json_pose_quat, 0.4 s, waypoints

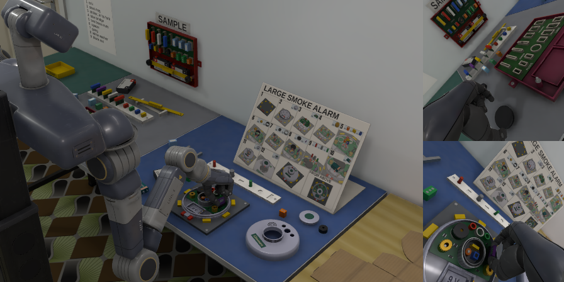R 424 -230 36, 4 -14 -99, 99 -9 6, 4, tips 11 37 122, 15 68 125, 7 45 63, -10 43 56, -22 42 51. L 389 676 44, 1 -1 -100, -93 36 -2, 38, tips 15 -10 124, 15 -84 125, 6 -44 74, -10 -40 66, -21 -39 59. Base. Camera -545 -1124 1070, 61 59 -53, 69 -73 -1
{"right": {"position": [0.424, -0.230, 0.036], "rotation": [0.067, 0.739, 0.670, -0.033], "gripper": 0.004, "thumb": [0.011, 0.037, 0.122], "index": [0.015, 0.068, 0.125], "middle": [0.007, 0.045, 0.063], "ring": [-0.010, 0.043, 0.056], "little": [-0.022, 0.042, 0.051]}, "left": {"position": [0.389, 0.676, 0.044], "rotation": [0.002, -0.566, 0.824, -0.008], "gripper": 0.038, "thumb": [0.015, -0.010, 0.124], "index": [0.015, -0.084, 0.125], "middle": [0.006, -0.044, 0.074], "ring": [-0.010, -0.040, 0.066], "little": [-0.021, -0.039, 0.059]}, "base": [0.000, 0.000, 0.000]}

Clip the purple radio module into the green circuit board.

{"right": {"position": [0.422, -0.229, 0.029], "rotation": [0.088, 0.737, 0.670, -0.009], "gripper": 0.000, "thumb": [0.021, 0.072, 0.102], "index": [0.024, 0.023, 0.101], "little": [-0.021, 0.042, 0.050]}, "left": {"thumb": [0.015, -0.011, 0.124], "index": [0.015, -0.083, 0.125], "middle": [0.006, -0.043, 0.074]}}
